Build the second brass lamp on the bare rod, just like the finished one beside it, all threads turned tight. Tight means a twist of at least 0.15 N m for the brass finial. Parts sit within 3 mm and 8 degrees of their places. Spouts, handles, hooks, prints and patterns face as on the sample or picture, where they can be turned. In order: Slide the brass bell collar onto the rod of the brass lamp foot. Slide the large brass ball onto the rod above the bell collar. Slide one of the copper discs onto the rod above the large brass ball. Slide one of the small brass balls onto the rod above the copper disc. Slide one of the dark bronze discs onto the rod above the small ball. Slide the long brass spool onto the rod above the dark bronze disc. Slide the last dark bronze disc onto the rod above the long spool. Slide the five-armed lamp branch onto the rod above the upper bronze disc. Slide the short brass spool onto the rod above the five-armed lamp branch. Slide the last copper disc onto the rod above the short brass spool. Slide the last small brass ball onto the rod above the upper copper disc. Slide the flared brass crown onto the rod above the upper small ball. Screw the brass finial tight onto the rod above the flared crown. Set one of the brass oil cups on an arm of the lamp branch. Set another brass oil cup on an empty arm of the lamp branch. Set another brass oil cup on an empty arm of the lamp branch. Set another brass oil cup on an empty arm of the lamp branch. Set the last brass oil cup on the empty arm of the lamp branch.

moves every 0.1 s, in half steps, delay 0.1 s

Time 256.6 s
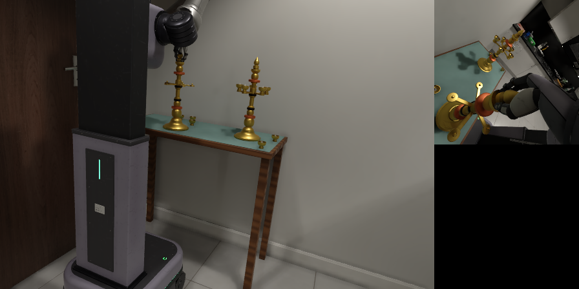C516 R452498625501600500589499455019t513524604i521555605m504556605r491536547e475428583

Rt506531486
Rt503516495i498493498m501491497
R498496497501498502500t500499500i500501500m500500501
R498478497501494502500t500498500i500502500m500502500
R499460498501486502500t500498500i500503500m499503500
R499442498501474502500t500497500i500503500m499503499e496462466
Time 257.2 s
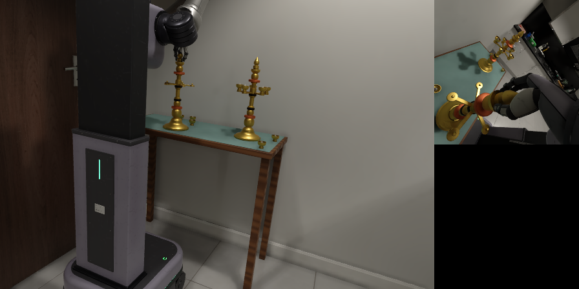C516 R452496625500600500590500456024t512521604i521557605m504558606r491536547e476428583

R499434498501462502500t500491500i500508500m500508500r500499502e493454456
R499436498500454500500t500490500i500509500m501508500r501498505
R499444498500448500500r501498506
R499462498500448500500i499503500r500498505
R500478500500446500500m501501500r500499504
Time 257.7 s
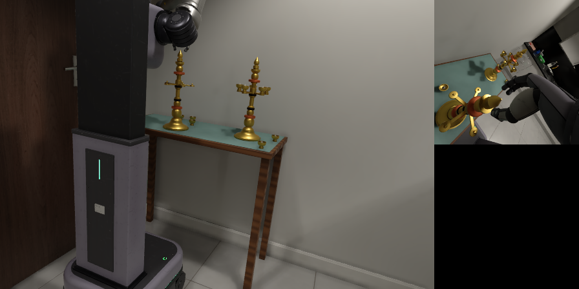C516 R452485625499600500598501483043t512512604i521567605m504567605r492534552e476421576

R500490500502434499500
R498496501502420499500
R499498498502408499500r500500501
R499498498500408500500
R499498498500424500500
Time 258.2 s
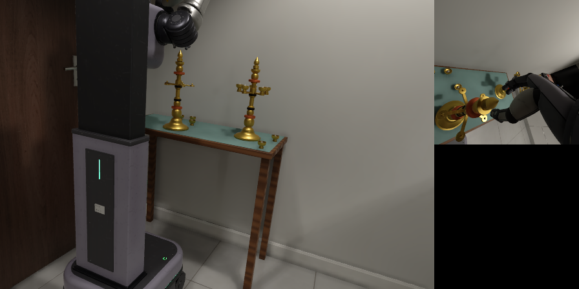C516 R452483625500600500594500533044t512511604i520567605m505568605r492533555e483418570

R497500500500446500500
R497500500500470500500
hold
hold
R498498501500498500500
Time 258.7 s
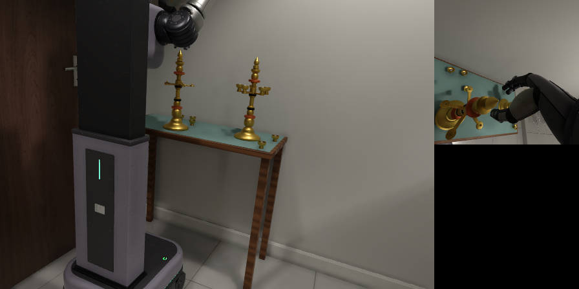C516 R452483625499600500580500560044t512511604i520567605m505568605r492533555e491419566

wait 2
Ri500501500
Rt500498501i499504501m500496498
Rt500491501i497511501m499485490
Rt500484500i495517500m499474476
Rt501482498i495517498m500474465
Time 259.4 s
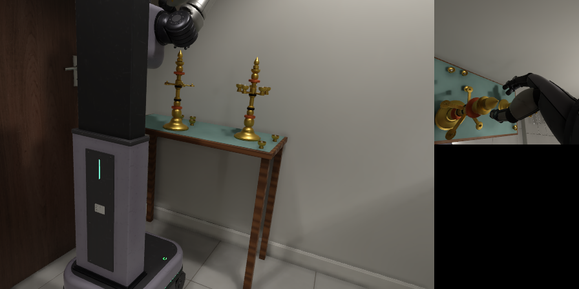C516 R452483625499600500580500560047t512508605i519572606m505562602r492533555e491419566

Ri496510498m501486470
Ri498504498m501495482
Rt500497499i499501499
Rm500499497
hold
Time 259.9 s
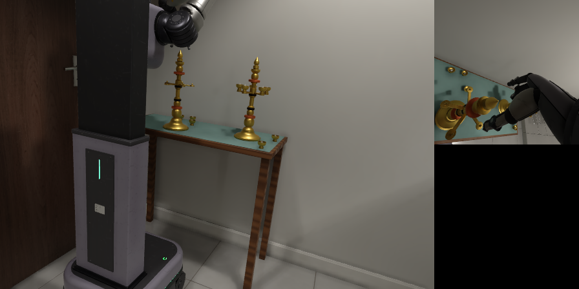C516 R452483625499600500580500560060t513490603i513588604m505537564r492533555e491419566

hold
Rm500500499
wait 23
R522488497503506500500t499512502i499488502
R551480493507512503500t499513502
R590482489512524506500t500515503i500485503m500500499r500500499
R618498483514532510500t500503500i500497500m500499500r500501500
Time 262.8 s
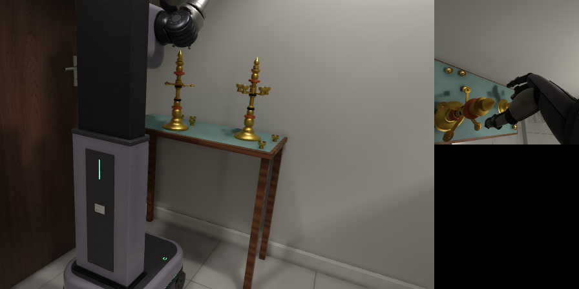C516 R455482625499600501581500558048t512498604i512580605m505537562r492533555e493419564

R629524478517538510500t500502499i500498499m500500501
R627552472519542509500t500499499i500501499m500500501r500500501
R609582468520542508500t500503500i500497500
R591602463522542507500t500507500i500492500m500500499
R575618460521540505500t501521499i501478498m500500498r500500498
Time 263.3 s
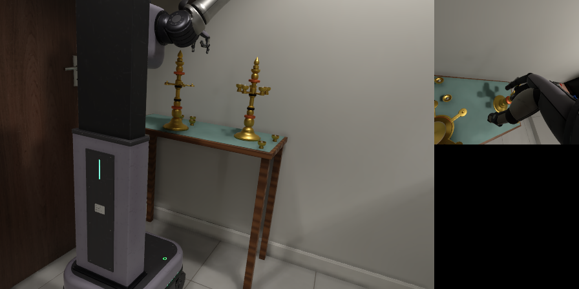C516 R479487621494599514593500536040t512503605i513574605m505536563r492534556e508424552

R565626457519538503500t500503500i500496500m500500499r500500499
R558630454517536503500t500496500i500507500m500500501r500500501
R556630451517534503500m500500501r500500501
R557628448516532501500
R560624446516530501500e540570509
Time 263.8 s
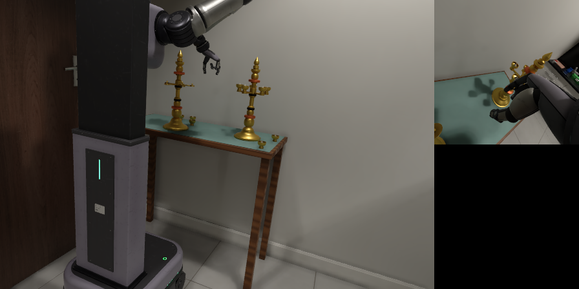C516 R493512613497596528599500511032t513509605i513570605m505536562r492534556e517433552

R565620443516528499500
R570616439516526499500
R575610433516524499500
R580604429516522499500
R585596426515520497500
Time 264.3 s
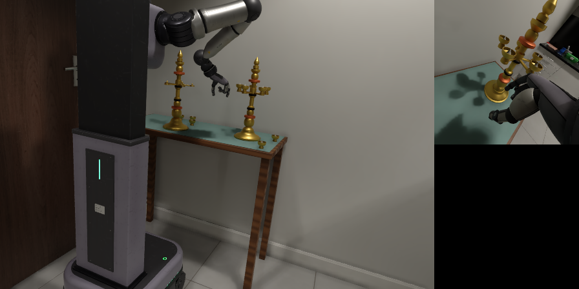C516 R507536602503592539600500491035t513507605i513572605m505536562r492534556e525447552

R590590423515518497500e535564432
R596580421515514497500e530556413
R600572416512512496500e523550401
R602564412512508496500e515534399
R602558409512506496500e506526411
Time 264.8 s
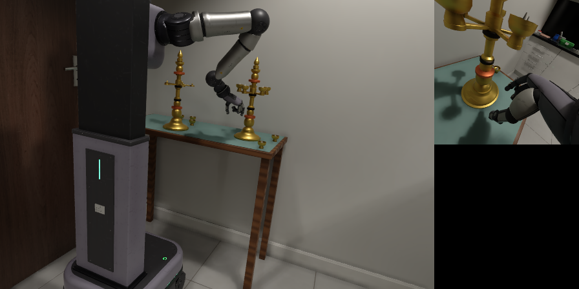C516 R526554587509588547598501479035t513507605i513572605m505536562r492534556e531460538

R602554409512504496500
R601554410512502496500
R595556416512500496500
R584558424510500498500
R560556446
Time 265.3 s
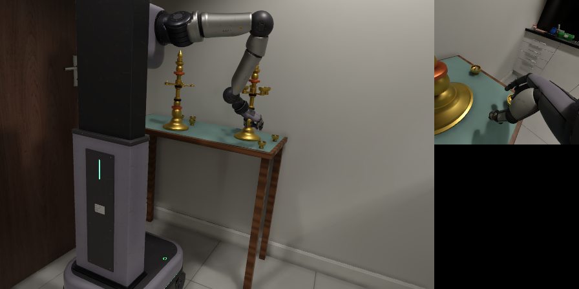C516 R547565570513583555597500477035t513507605i513572605m505536562r492534556e532464523

R538552464
R519536482
hold
hold
hold
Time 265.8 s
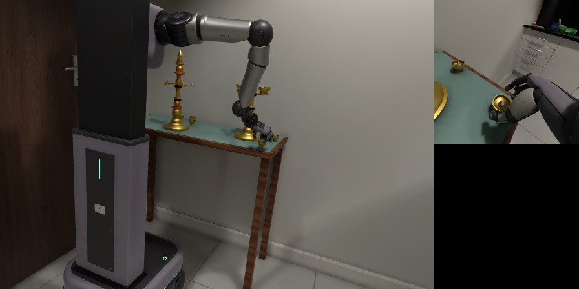C516 R556575563513581557597501477035t513507605i513572605m505536562r492534556e531472515

hold
R499506498t500501500i500499500
R498514497t500505500i500495500r500500499
R498520497t500504500i500496500r500500499
R498520497t500511500i500489500r500500501
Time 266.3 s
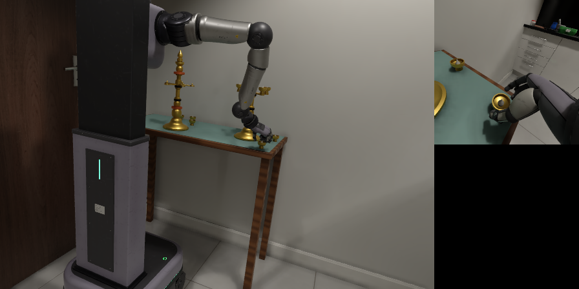C516 R556576562513581557597501477031t513509605i513569605m505536562r492534555e531474513

R499514498t500511500i500488500r500500501
Rt500510500i500489500
Rt500500499i500499500
Rt500507498i501493498m500500499r500500499
Rt501514496i502486496m500500497r500500497
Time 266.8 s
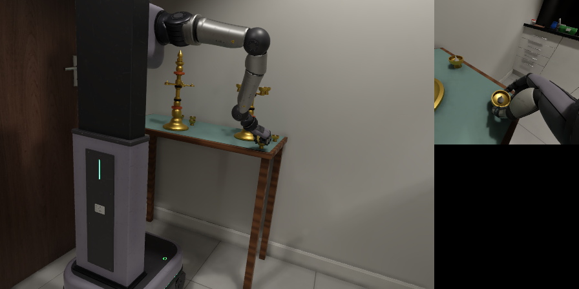C516 R556579562513581557597500477021t513515605i513562606m505536562r492534556e528480506

Rt501517496i502483496
R495496503i502484496m500500497
R483482517502496499500t500517496i502483496m500500497r500500498
R468468537500492497500r500500498
R443454565499484498500m500500497r500500498
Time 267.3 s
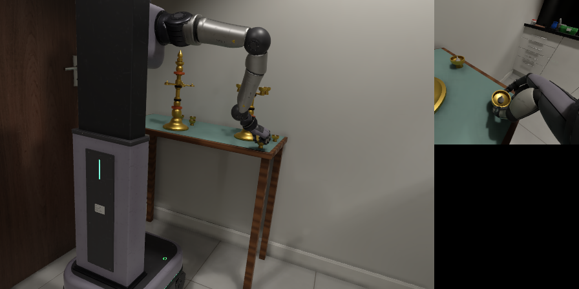C516 R555578563513581558597500478019t512517604i513560605m505536558r492534552e529479507

R422446584500478500500
R410442597500470500500t503517496m500500497r500500498e505482528
R405442601500464500500e506488523
R403442602500460500500e509486533
R403442602500456500500m500501499r500501498
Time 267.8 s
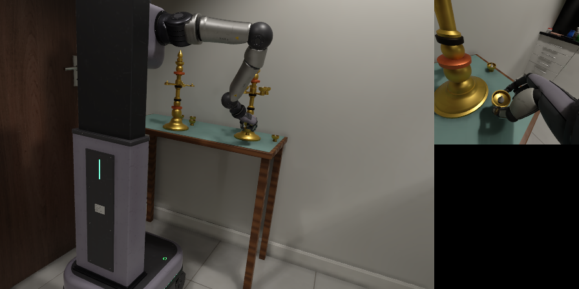C516 R539567580503581559600500495019t513517604i513561605m505537554r492534550e531474514

R407444597500452500500
R411444592500450500500
R418446582500448500500
R423446576500448500500r500501499
R428448568500448500500
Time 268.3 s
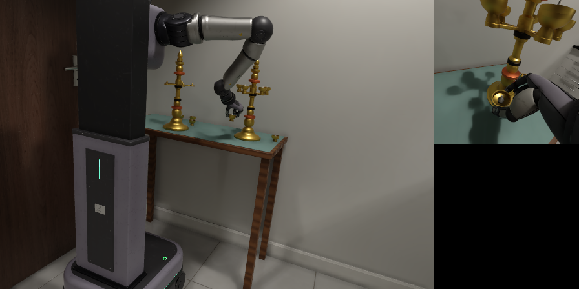C516 R521556598484581556596500528020t513517604i513561605m505537553r492535548e533467525

R431448565500448500500
R433448561500446500500
R435446557501446502500
R439446552500448500500
R440444550500448500500
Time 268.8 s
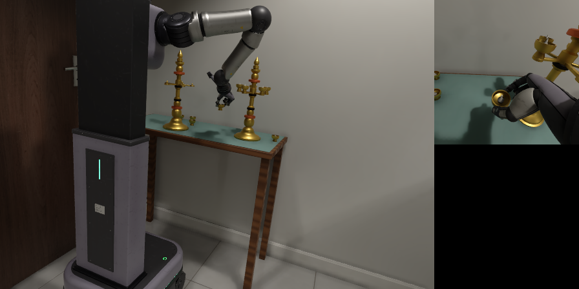C516 R507546611464581547580500561020t513517604i513561605m505537553r492536547e531458533

R441442548500448500500
R440440547500448500500
R438436544500448500500
R437430542502448499500
R434422539502448499500
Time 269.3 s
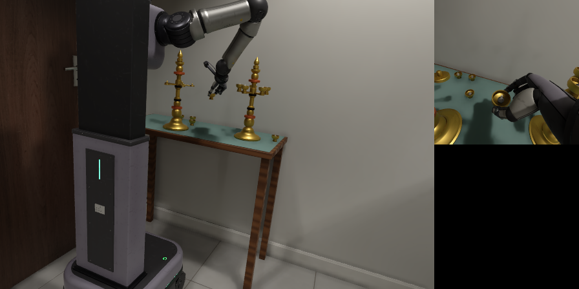C516 R494535620450581531553500585020t513517604i513561605m505537553r492536547e528448539

R431416534500448500500
R427408532500448500500
R423402529500448500500
R419404530500448500500
R416412534500448500500
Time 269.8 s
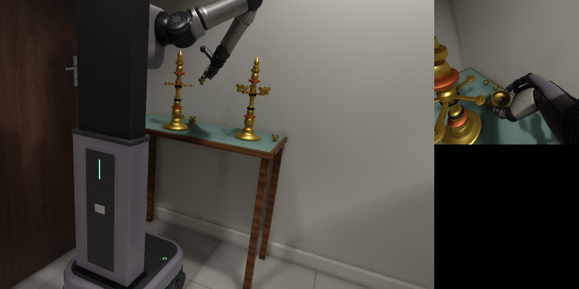C516 R480517626443581512520500598020t513517604i513561605m505537553r492536547e523438542

R416438547500448500500
R418468560500448500500
R424504573501452502500
R433530576501456502500
R449544563501468502500
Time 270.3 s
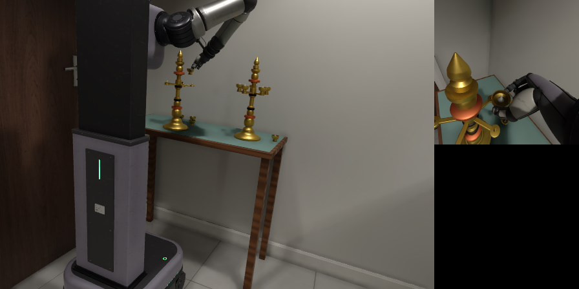C516 R465509636443581491484500599020t513517604i513561605m505537553r492536547e519438554

R463544545501478502500
R477530526501488502500
R488516511
hold
hold
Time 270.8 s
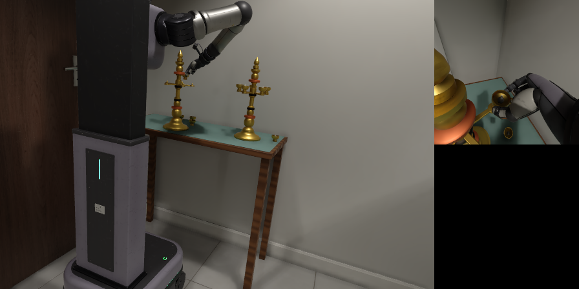C516 R459516644444581483471500596020t513517604i513561605m505537553r492536547e517448568

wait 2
R493500500
R489502498
R485502496
R482502495
R485504496
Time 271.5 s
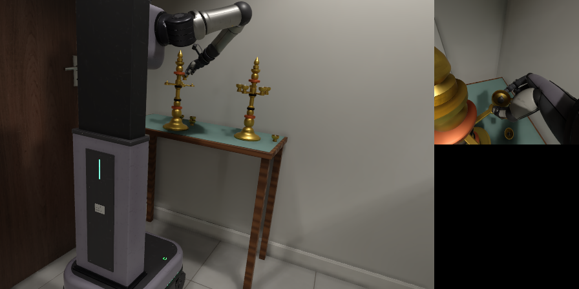C516 R458517643443581484472499596020t513517604i513561605m505537553r492536547e517448568

R488506496
R490510497
R492512499
R494512499
R494512499
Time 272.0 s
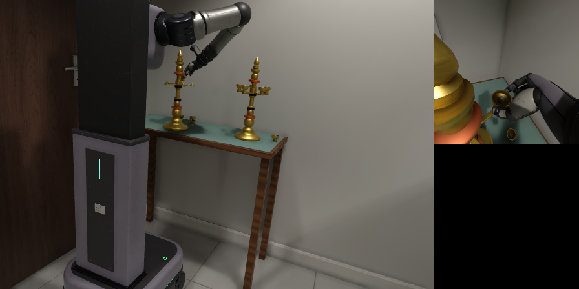C516 R456518643443581484472499596020t513517604i513561605m505537553r492536547e516449569

R497512500
R497512500
R497514500t500517496i502483495m500500499
R497512500
R498508501
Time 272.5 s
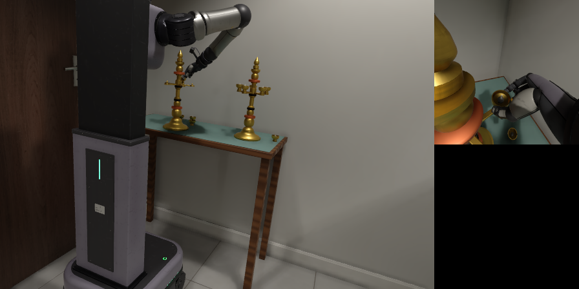C516 R456521643443581484471500596020t514517604i513560605m505537553r492536547e516451570

R497498500
hold
hold
hold
hold
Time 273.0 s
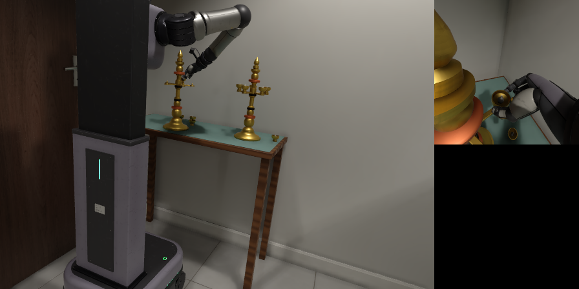C516 R456521643443581484472499596020t513516604i513560605m505537552r492536547e517451570

hold
Rt500516497i502484496
R498498501498500501500t500508499i501492499
Rt500499500i500501500
Rt500499500i500502500
R497498500499500498500t500498500i500503500
Rt500497500i500503500
Rt500496500i500505500m500499503r500499502
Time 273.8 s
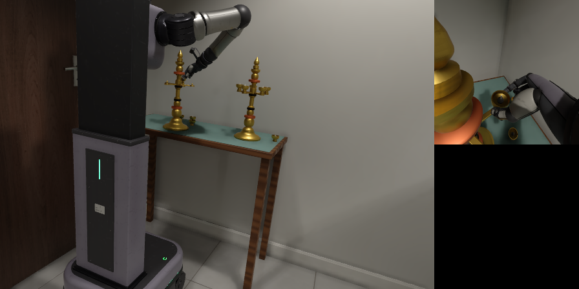C516 R456521643443580483472500596024t513514604i513562605m505537552r492536547e516451570

Rm500500505r500499504
Ri500503500m500500505r500500505
R500494500t500497500i500504500m500500505r500499505
R512474499500506500500t500496500i500505500m500500505r500499504
R526448502500516500500r500499503
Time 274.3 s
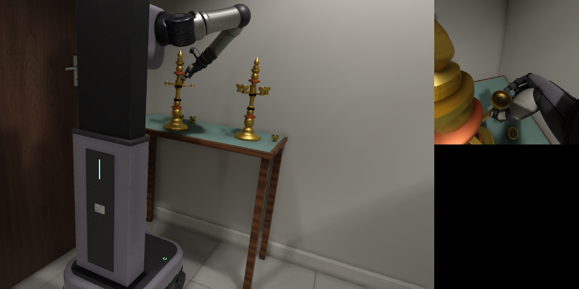C516 R456521643444581483472501596030t513510604i513568605m505537558r492535552e516450570

R547422501500528500500m500500503
R566404503500540500500r500500501
R581394504500546500500
R589392506500550500500
R599396509500550500500
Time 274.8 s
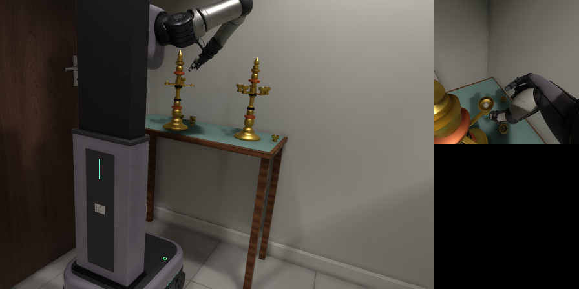C516 R466507644441581494491501600035t513507604i513572605m505537562r492534555e516439561

R606402512500550500500
R615414517500550500500
R621424520500552497500
R624438523500552497500
R622450524500552497500
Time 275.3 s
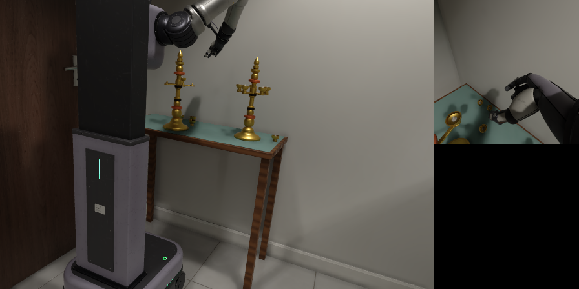C516 R488488647443581514525501597035t513506604i513572605m505537562r492534555e511426549

R612462524500550500500
R601470522500548500500
R583476518500544500500
R567478516500538497500
R555480513500530497500
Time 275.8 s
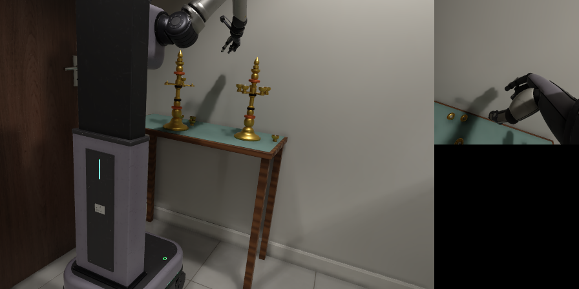C516 R510481652451581533556501583035t513506604i513572605m505537562r492534555e505421549

R546482510500524497500
R531488505
hold
hold
hold
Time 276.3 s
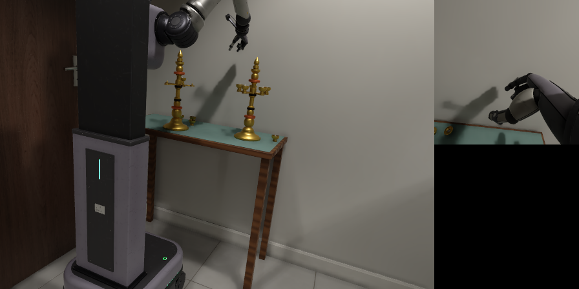C516 R520478655457581540568500573035t513506604i513572605m505537562r492534555e501419552

hold
hold
hold
B499503500
B498513500
B496526500
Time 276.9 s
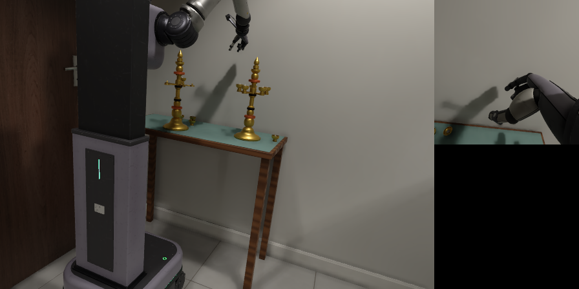C516 R519478655457581540568500573035t513506604i513572605m505537562r492534555e501419552

B494539500
B491549500
B490557501
B490560501
B490560500
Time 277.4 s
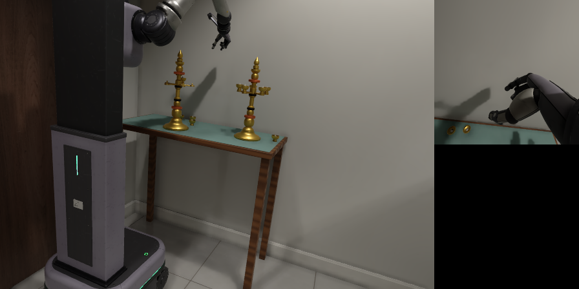C516 R494478661457581540568500573035t513506604i513572605m505537562r492534555e479419558

B490556500
B492550500
B493540500
B495529500
B497515500
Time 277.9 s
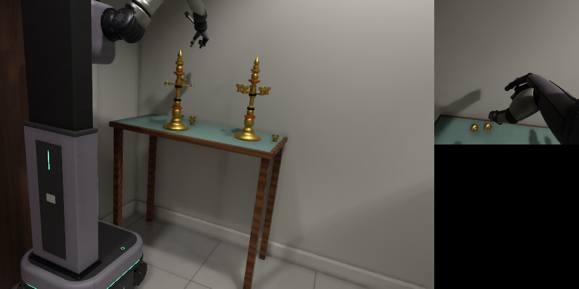C516 R466478667458581540568500573035t513506604i513572605m505537562r492534555e451419564

hold
hold
hold
hold
hold
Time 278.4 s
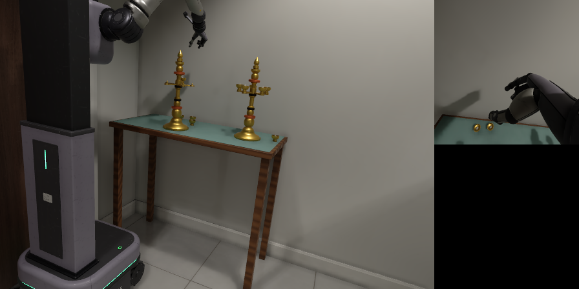C516 R466478667457581540568500573035t513506604i513572605m505537562r492534555e447419565

hold
Re511506495
Re522512490
Re529516485
Re531518485
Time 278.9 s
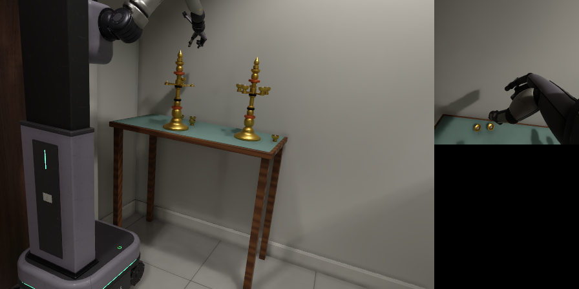C516 R465478667457581540568500573035t513506604i513572605m505537562r492534555e448419564

Re533520484
Re535524483
Re537528484
Re537532484
Re540534484
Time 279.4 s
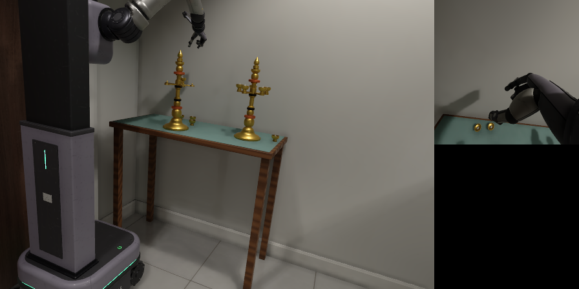C516 R465478667457581540568500573035t513506604i513572605m505537562r492534555e455424561

Re543540485
Re543544485
Re544550486
Re545556488
Re544560489
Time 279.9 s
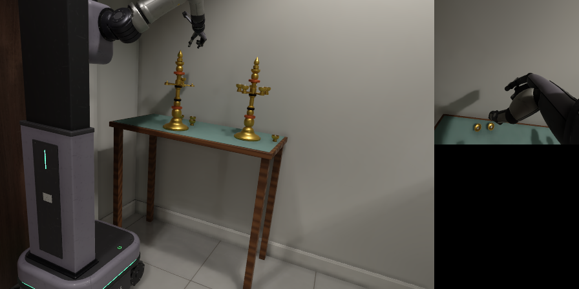C516 R465478667457581540568500573035t513506604i513572605m505537562r492534555e463431558

Re541564493
Re538566495
Re533566499
R497500492e529562497
R486506473500502500500e524548476
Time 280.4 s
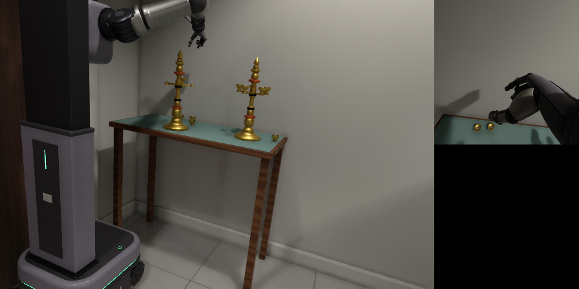C516 R465478667457581540568500573035t513506604i513572605m505537562r492534555e471444557

R474512445502504499500
R458510412502506499500
R446506394500506500500
R435502407
R427508441500504500500
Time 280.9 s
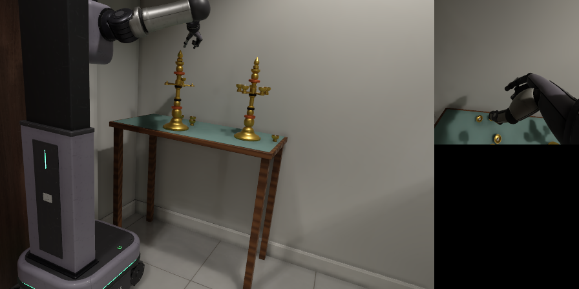C516 R459480654459581542571500571035t513506604i513572605m505537562r492534555e475451547

R419528493500504500500
R416550537500506500500e491480557
R421580558498512501500e487480587
R431606558498520501500
R443626547500528500500
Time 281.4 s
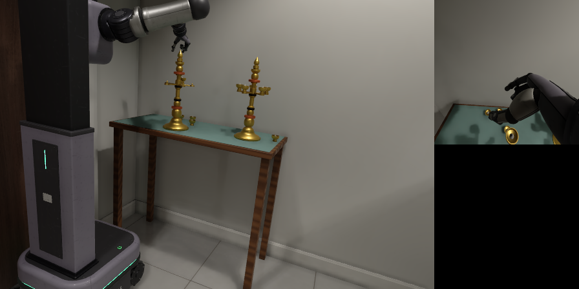C516 R444488655461581543574500567035t513506604i513572605m505537562r492534555e475450549

R454636535501534502500
R463642528503538500500
R472644527503540500500
R481644528503542500500
R489644530502544499500
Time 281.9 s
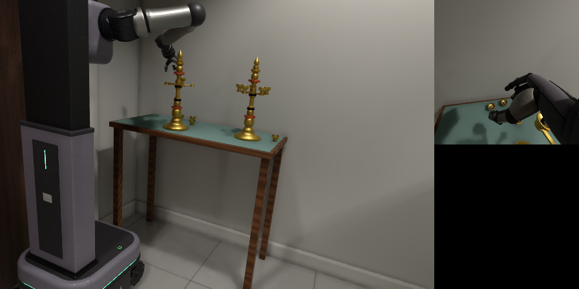C516 R437516663473581551588500547035t513506604i513572605m505537562r492534555e470453570

R498644536502548499500
R509642540502548499500e446592594
R517636549502550499500e440604586
R526632555500550500500e434614573
R535628561500552500500
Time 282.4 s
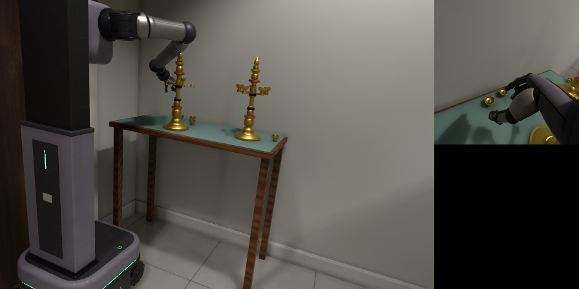C516 R439545671491581558599500516035t513506604i513572605m505537563r492534555e461469590

R543626565500550500500
R550622568500546500500
R550614565498540501500
R511502512500500500500
hold
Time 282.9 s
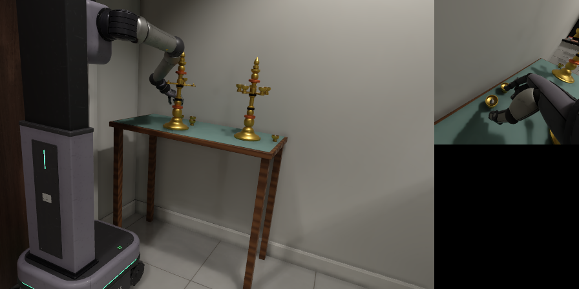C516 R444560679504581559600499495035t513506604i513572605m505537563r492534555e449485600

hold
hold
hold
hold
B498500500
B495500500
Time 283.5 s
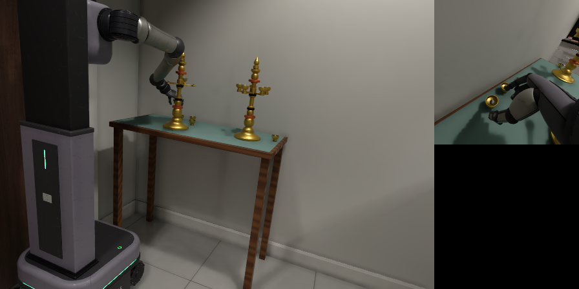C516 R444560679504581559600499495035t513506604i513572605m505537563r492534555e449486600

B492500500
B490500500
B488500500
R504496499 B487500500
B486500500
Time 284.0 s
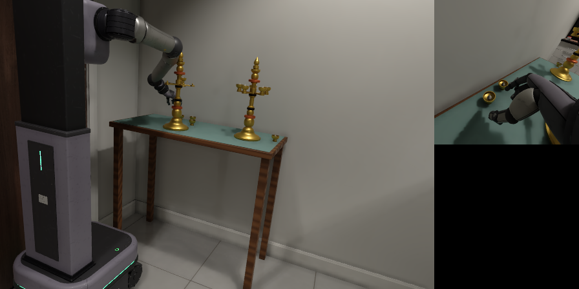C516 R442561675504581558600499495035t513506604i513572605m505537563r492534555e447486596

B486500500
B487500500
R497496500500500500500 B489500500
B492500500
B495500500
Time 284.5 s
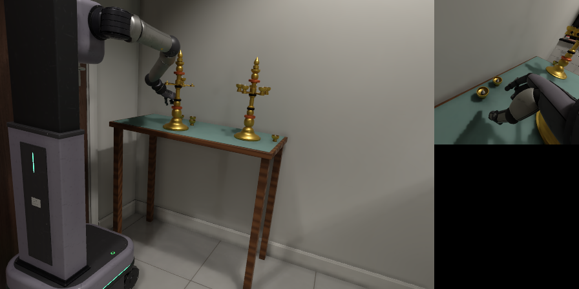C516 R440560669504581558600499495035t513506604i513572605m505537563r492534555e444485590

hold
R498500501
hold
hold
hold
